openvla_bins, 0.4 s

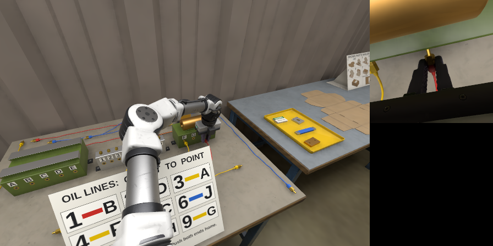R 102 83 843, -4 73 69, 93 -23 29, 15. Base. Camera 630, 0 -79 -61

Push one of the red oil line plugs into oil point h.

125 122 136 130 125 128 0 128 128 128
